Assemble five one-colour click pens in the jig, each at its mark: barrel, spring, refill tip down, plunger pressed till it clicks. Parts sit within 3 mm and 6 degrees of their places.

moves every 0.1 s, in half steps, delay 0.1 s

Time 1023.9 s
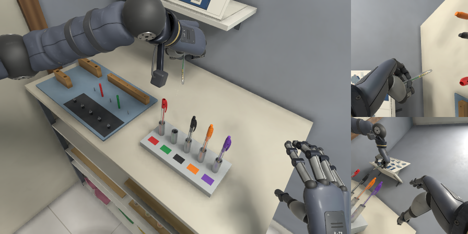C547 R565593303493543590497410543096t515488623i521606624m504606625r487607622l472604602e550566180 L512575376489576563402503479000t517464606i519447608m507456564r490458558l478459552e420568349

L501522534480472487500
L501524532480472487500
L503526532480474487500
L501526534480474487500
L501528534478472487500
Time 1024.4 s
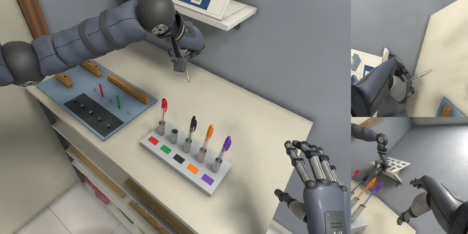C547 R565593303493543590497410543096t515488623i521606624m504606625r487607622l472604602e550566180 L512582384485589544412507454000t517464606i519447608m507456564r490458558l478459552e424570347

L499530535478472487500
L499530533480474487500
L500530530480474487500e510498497
L500530528480472487500
L500532526480472487500
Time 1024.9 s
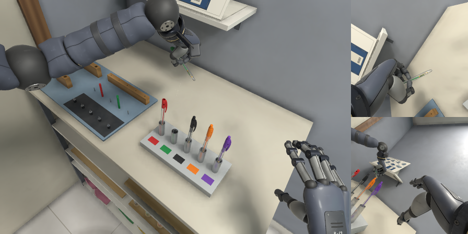C547 R565593303493543590497410543096t515488623i521606624m504606625r487607622l472604602e550566180 L512590391487596523426506433000t517464606i519447608m507456564r490458558l478459552e426571345

L499540522478476487500
L501564522480484485500t502497499
L501590520481492483500
L501606510483498482500
L500606502485500482500
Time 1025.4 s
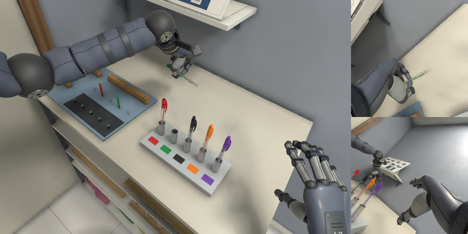C547 R565593303493543590497410543096t515488623i521606624m504606625r487607622l472604602e550566180 L513607396498600502437500422000t518464606i519447608m507456564r490458558l478459552e428573342

L502600498487500484500
L502588498490500485500
L502564498492500489500
L500542498493500493500
L500520500
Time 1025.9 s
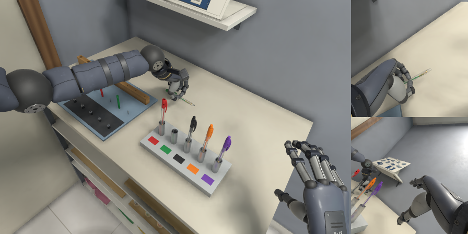C547 R565593303493543590497410543096t515488623i521606624m504606625r487607622l472604602e550566180 L514630396510599491437500422000t519464606i519447608m507456564r490458558l478459552e426580337

L500506500500500498500
hold
hold
L498500500497502496500
L494502503493502493500
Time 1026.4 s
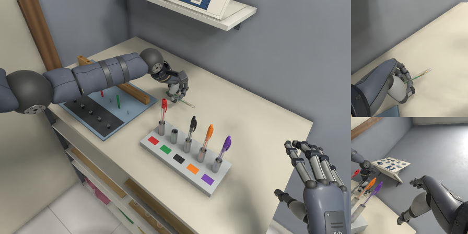C547 R565593303493543590497410543096t515488623i521606624m504606625r487607622l472604602e550566180 L514632395512599490437500422000t519464606i519447608m507456564r490458558l478459552e426580337

L493504505490502489500
L493504507488504488500
L491504507488504486500
L491500507488502486500
L493500505488502488500
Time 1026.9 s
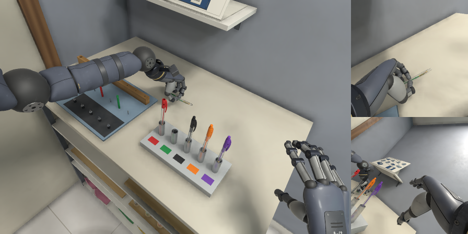C547 R565593303493543590497410543096t515488623i521606624m504606625r487607622l472604602e550566180 L513632397522596480435499424000t519464606i519447608m507456564r490458558l478459552e424580338

L495498505490502487500
L495496507490502489500
L493496507490500489500
L495494505490500489500t499496499
L495496505490500489500
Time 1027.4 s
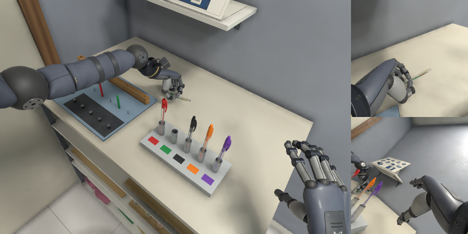C547 R565593303493543590497410543096t515488623i521606624m504606625r487607622l472604602e550566180 L512631398532590471434499425000t519464606i519447608m507456564r490458558l478459552e423580339

L495494505490500489500
L493494505490500489500
L493494505490500489500
L495494505491500491500
L495496505493500491500
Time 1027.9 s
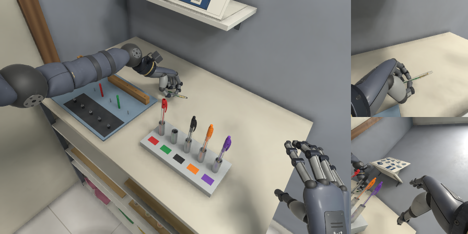C547 R565593303493543590497410543096t515488623i521606624m504606625r487607622l472604602e550566180 L510630399541583462434498425000t517464607i519447608m507456564r490458558l478459552e423579340

L497496505493500493500
L496498503
L500498500500500498500
hold
hold
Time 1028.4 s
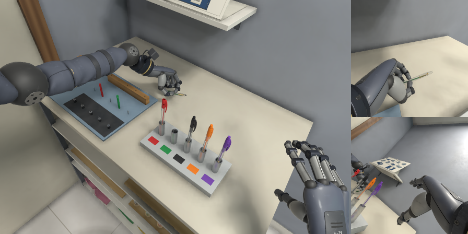C547 R565593303493543590497410543096t515488623i521606624m504606625r487607622l472604602e550566180 L510629399544581460434499425000t517464607i519447608m507456564r490458558l478459552e423578340

L498498500495498497500
L498496502493496495500
L498496502489494492500
L498494502486494490500
L496492503486494488500
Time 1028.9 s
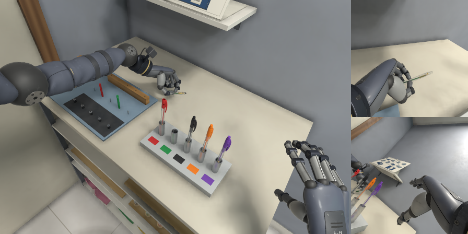C547 R565593303493543590497410543096t515488623i521606624m504606625r487607622l472604602e550566180 L510628400549576456436497423000t517464607i519447608m507456564r490458558l478459552e423578340

L498490502486492486500
L496494501484492486500
L498494500484492488500
L498492502486492488500t501496497
L498492500486492488500
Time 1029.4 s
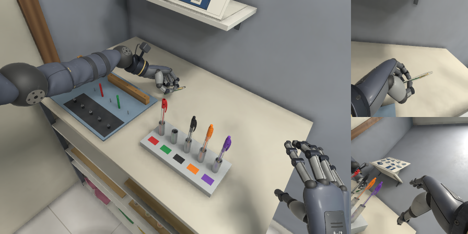C547 R565593303493543590497410543096t515488623i521606624m504606625r487607622l472604602e550566180 L510625400561562450442493419000t517464607i519447608m507456564r490458558l478459552e423578340

L498494500484494488500
L498494502486494488500
L498494502488494490500
L498496500491496493500
L500496500495498497500
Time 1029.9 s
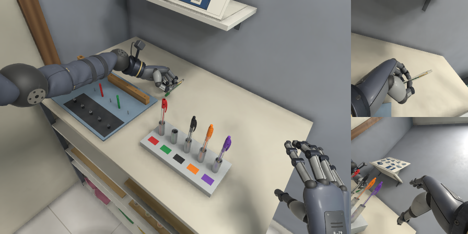C547 R565593303493543590497410543096t515488623i521606624m504606625r487607622l472604602e550566180 L509624400569549447445489417000t517464606i519447608m507456564r490458558l478459552e423579340

L500498500
hold
hold
L503490495501496496500
L507480491501492492500
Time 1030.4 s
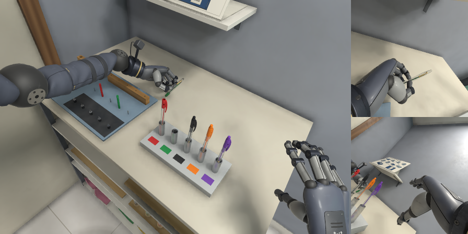C547 R565593303493543590497410543096t515488623i521606624m504606625r487607622l472604602e550566180 L510623400570549448446489417000t517464606i519447608m507456564r490458558l478459552e423579340

L508476489501492492500
L507476491501494492500e482522485
L505486493
L502496498500498498500
hold
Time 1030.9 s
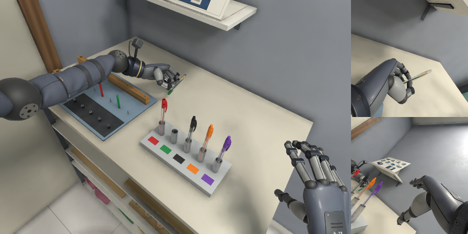C547 R565593303493543590497410543096t515488623i521606624m504606625r487607622l472604602e550566180 L512618398576545452450493414000t517464606i519447608m507456564r490458558l478459552e419585335

hold
L483536511
L470564519
L483536511
L506490497
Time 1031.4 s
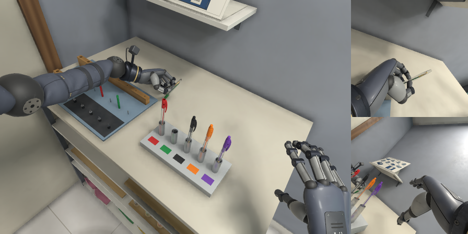C547 R565593303493543590497410543096t515488623i521606624m504606625r487607622l472604602e550566180 L508626401576544452450492414000t518465606i519447608m507456564r490458558l478459552e420583337

L509480493
hold
hold
hold
hold
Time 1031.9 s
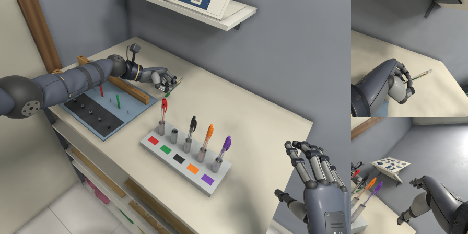C547 R565593303493543590497410543096t515488623i521606624m504606625r487607622l472604602e550566180 L509623400576544452450492414000t518464606i519447608m507456564r490458558l478459552e420584336

hold
L497484496
L495464495
L493440493
L488420490
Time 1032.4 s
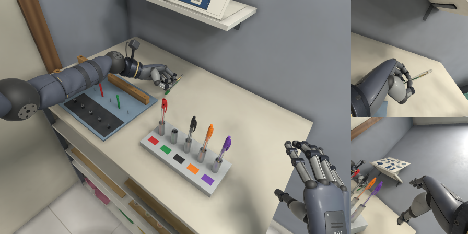C547 R565593303493543590497410543096t515488623i521606624m504606625r487607622l472604602e550566180 L509618399576544452450492414000t517464606i519447608m507456564r490458558l478459552e418585335

L480404487
L467402485500498500500
L442426488499490496500
L414456494497480492500
L394480497497474490500
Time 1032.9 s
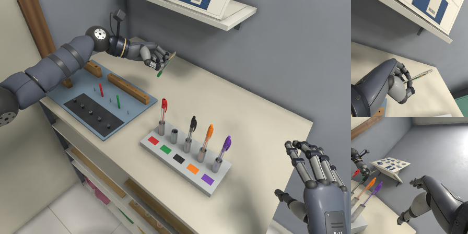C547 R565593303493543590497410543096t515488623i521606624m504606625r487607622l472604602e550566180 L499596396579544457455493411000t517464606i519447608m507456564r490458558l478459552e405590333

L387490499497472490500
L385496499497472492500
L385496501499472492500
L385496501499474492500
L385496499497474490500
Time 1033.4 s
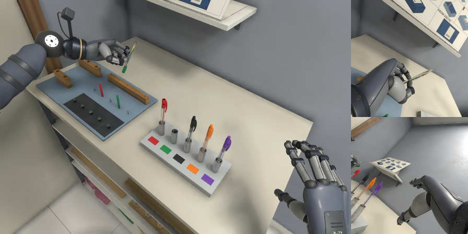C547 R565593303493543590497410543096t515488623i521606624m504606625r487607622l472604602e550566180 L469594397590537478479494402000t517464606i519447608m507456564r490458558l478459552e382597319

L387496499497472490500
L387496499499472492500
L387496500499472492500
L389496500497472492500
L395500499497470492500
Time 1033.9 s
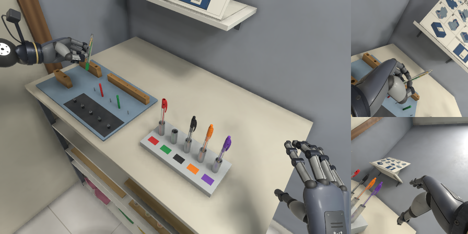C547 R565593303493543590497410543096t515488623i521606624m504606625r487607622l472604602e550566180 L438592398596529502504492400000t517464606i519447608m507456564r490458558l478459552e367599301

L405510498498472488500
L421540498501482480500e506508445
L437568497504492469500e526514458
L455584498505498467500e551522474
L474580500506500469500
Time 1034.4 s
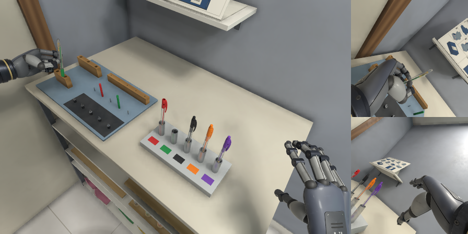C547 R565593303493543590497410543096t515488623i521606624m504606625r487607622l472604602e550566180 L416601398598512518519489402000t517464606i519447608m507456564r490458558l478459552e366600287

L490560497505500477500
L495538497504500485500
L498518498
L500506498502500498500
L500500500
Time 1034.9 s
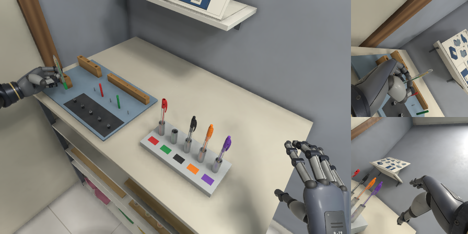C547 R565593303493543590497410543096t515488623i521606624m504606625r487607622l472604602e550566180 L413612398598496518518490402000t517464606i519447608m507456564r490458558l478459552e378604286

hold
hold
hold
L498500500501500496500t501497499
L498502500503500492500t501497500i500503499m500500501l501500501
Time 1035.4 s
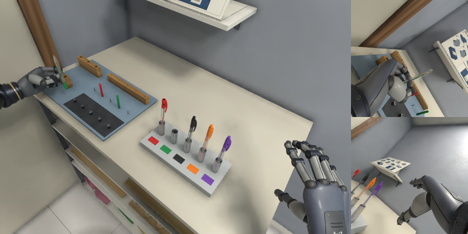C547 R565593303493543590497410543096t515488623i521606624m504606625r487607622l472604602e550566180 L413612398598494518518490402000t518464606i519447608m507456564r490458558l478459552e378605286

Lr500500501
L500502502t501497499m500500502
Ll500500501
Li501503498r500500501
Lt500498499m500500501
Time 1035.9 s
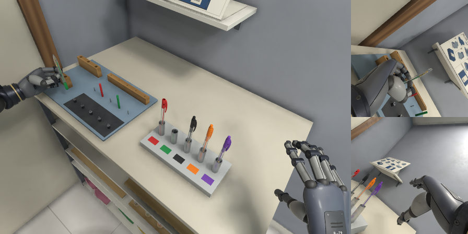C547 R565593303493543590497410543096t515488623i521606624m504606625r487607622l472604602e550566180 L413613398598492518517490402000t518464606i519446609m507456566r490458559l479459553e380605287

Ll500501501
Li500502498l500500501
Lt500499500i500501500l500499500
Li500501499m499500507r500502507l501501505
Lt500496498i501504498m500500506r500501505l501502504
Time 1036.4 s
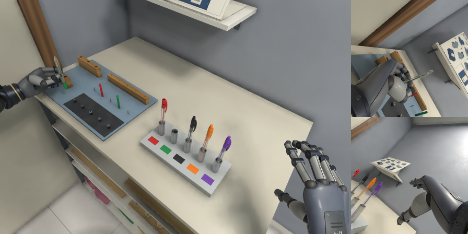C547 R565593303493543590497410543096t515488623i521606624m504606625r487607622l472604602e550566180 L413613398598492518517490402000t518465607i519446608m507456567r490458560l478459554e380605287

Lt500495498m500500501r499500500l500501501
Lm500500497r500500497l500500498
Li500504498r500500497
Lm500500497r500500497l501499498
Lm500500497l501499498
